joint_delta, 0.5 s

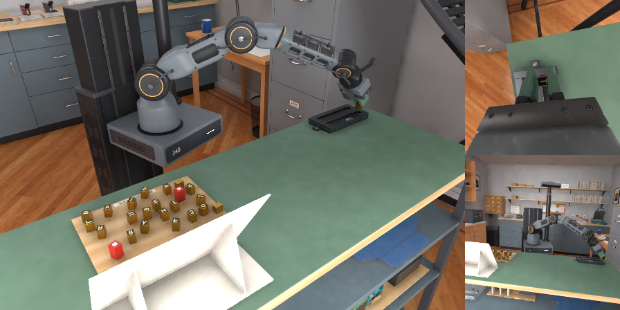R joints -37 57 55 36 41 121, 580 475 932, 17 60 -78, 96 -28 0, 19. Torso joints 469. Base. Camera 975 -764 1442, -53 67 -51, 79 61 -2

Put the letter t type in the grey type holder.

R500522499515483481482 B500500500
